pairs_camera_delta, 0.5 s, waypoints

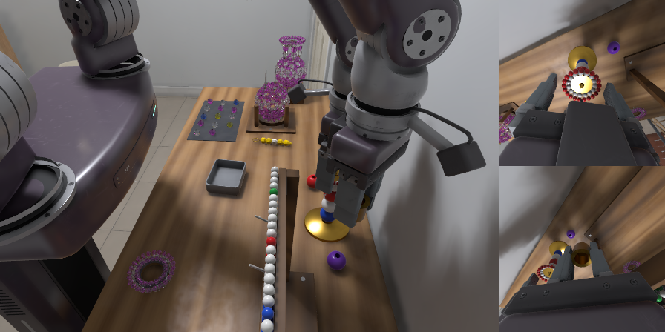R 137 53 404, 2 78 62, -72 44 -54, 31. L 157 7 555, 2 78 63, -62 50 -61, 89. Base. Camera 501, -2 -78 -62

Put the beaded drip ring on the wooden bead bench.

R: position x=+0 y=+0 z=+0 grip=-10 | L: position x=+0 y=+1 z=+0 rotation rx=+0.1 ry=+0.3 rz=-0.4 grip=-28 | base forward=+0 left=+0 turn_left=+0.0
